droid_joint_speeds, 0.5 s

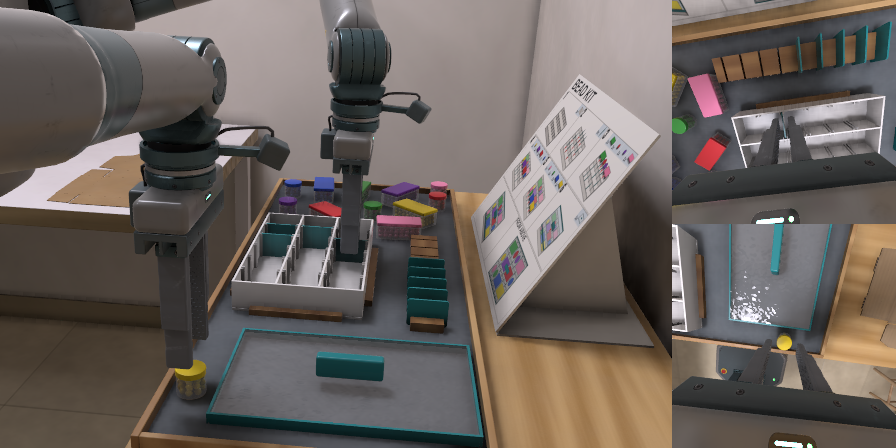R joints 99 45 -101 135 -89 82 -93, 431 -185 857, 0 0 -100, 5 -100 0, 45. L joints 110 34 -122 114 -82 66 -104, 548 169 835, 0 0 -100, 5 -100 0, 16. Torso joints 602. Camera 658 -803 1228, -13 93 -35, 99 15 4

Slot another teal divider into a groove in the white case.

[0.00, 0.00, 0.00, 0.00, 0.00, 0.00, 0.00, 0.64, 0.06, 0.00, -0.01, 0.00, 0.06, 0.01, -0.02, 0.87, -0.001]
